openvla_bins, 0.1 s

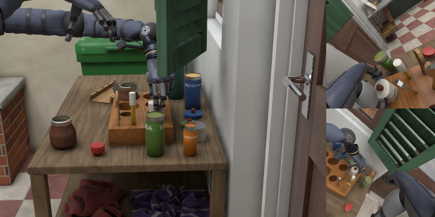R -193 -191 1207, 1 94 35, 100 -2 2, 96, tips 15 -12 123, 21 106 124, 4 106 125, -13 107 122, -28 104 102. L -22 -18 1403, 0 94 34, -28 -33 90, 43, tips 16 -15 124, 24 -73 125, 6 -74 125, -10 -43 56, -22 -42 51. Base. Camera 1321, -1 -94 -35

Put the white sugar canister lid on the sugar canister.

128 128 128 128 128 128 255 128 128 128 128 128 128 128 128 128 128 128 128 128 128 128 128 128 128 128 128 128 120 128 129 128 128 127 128 128 127 128 128 128 128 128 128 128 128 128 128
